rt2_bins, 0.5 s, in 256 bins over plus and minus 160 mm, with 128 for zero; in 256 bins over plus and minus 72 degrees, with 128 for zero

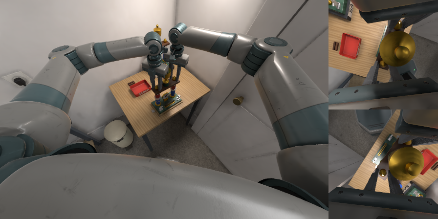R 665 42 220, 0 0 -100, 30 95 0, 34. L 570 137 219, 0 0 -100, -30 -95 0, 34. Base. Camera 124 13 731, 50 9 -86, 17 -99 0

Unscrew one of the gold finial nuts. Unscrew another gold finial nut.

0 128 128 127 128 128 23 188 129 128 128 127 128 23 187 128 128 128
